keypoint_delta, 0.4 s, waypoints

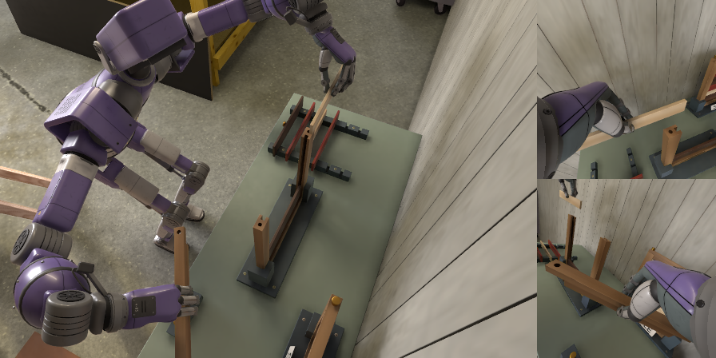R -182 789 209, 23 94 25, 96 -26 8, 18, tips 16 29 125, 22 62 126, 4 62 125, -13 64 121. L 149 670 679, -10 93 -35, -90 7 43, 3, tips 15 -38 125, 21 -56 126, 4 -56 126, -13 -58 122. Base. Camera 1818, 0 85 53, 100 0 0

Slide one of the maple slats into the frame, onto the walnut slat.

R500500500514495501485503499t500514496i500493498m500494498r500500500 L425503371509499494501499498t501485495i499509497m500505498r500500500
